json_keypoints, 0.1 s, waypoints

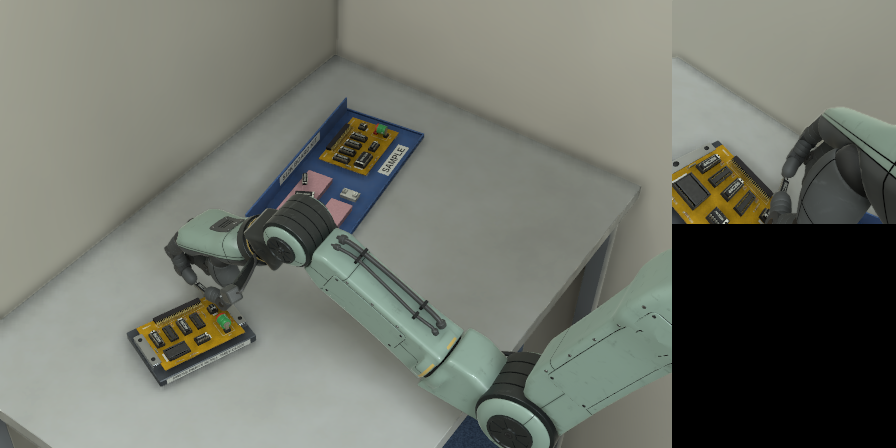R 736 83 60, 19 3 -98, 98 -4 19, 9, tips 22 35 129, 24 74 131, 8 53 80, -13 50 71. Base. Camera -57 782 1193, 45 -56 -69, -78 -63 1
{"arm": {"points": [712.5, 80.0, 177.9, 721.5, 83.9, 57.4, 750.2, 82.6, 63.1], "thumb": [22.4, 35.4, 129.3], "index": [24.3, 74.2, 131.0], "middle": [8.3, 53.4, 80.2], "ring": [-13.2, 49.6, 71.5]}, "base": [0.0, 0.0, 0.000]}

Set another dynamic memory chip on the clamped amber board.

{"arm": {"points": [734.6, 140.0, 165.1, 728.6, 144.3, 45.0, 747.6, 138.2, 45.4], "thumb": [22.9, 38.9, 128.0], "index": [24.7, 71.1, 129.8], "middle": [8.3, 53.5, 80.1], "ring": [-13.2, 49.7, 71.4]}, "base": [0.1, 0.0, 0.000]}
